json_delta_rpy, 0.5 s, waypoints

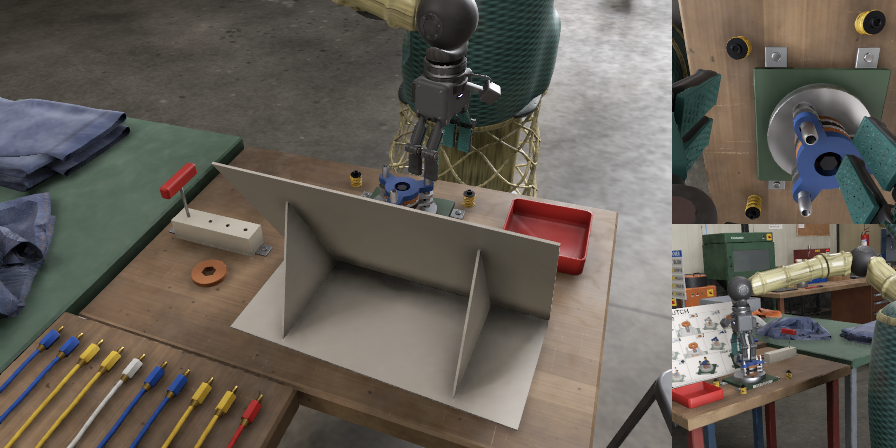R 703 98 120, 1 0 -100, 95 -30 0, 92. Camera 1534 290 658, -71 -34 -62, -38 92 -7

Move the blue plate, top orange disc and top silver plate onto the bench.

{"arm": {"position": {"x": 51.3, "y": -51.3, "z": -2.2}, "rotation": {"roll": 0.0, "pitch": 0.2, "yaw": 15.8}, "grip": 0.83}}
